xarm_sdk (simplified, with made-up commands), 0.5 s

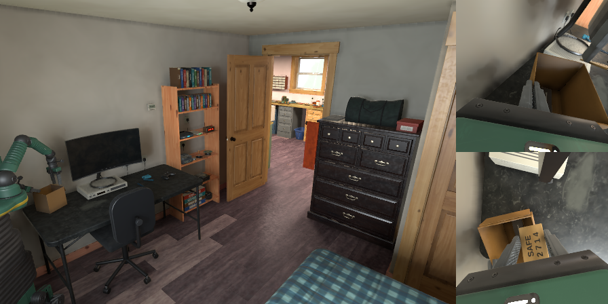R 585 -176 222, 3 -2 -100, -32 -95 0, 54. L 559 -22 162, 79 -27 -56, -33 -95 0, 4. Base. Camera -1539 -1538 1185, 95 -3 -31, -3 -100 1
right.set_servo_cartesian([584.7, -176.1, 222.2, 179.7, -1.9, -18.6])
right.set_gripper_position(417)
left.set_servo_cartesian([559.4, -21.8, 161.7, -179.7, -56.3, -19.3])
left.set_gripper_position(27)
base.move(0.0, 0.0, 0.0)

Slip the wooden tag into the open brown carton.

right.set_servo_cartesian([588.8, -108.5, 156.4, 180.2, -0.2, -18.6])
right.set_gripper_position(356)
left.set_servo_cartesian([559.9, -21.4, 161.2, -179.7, -56.0, -19.3])
left.set_gripper_position(13)
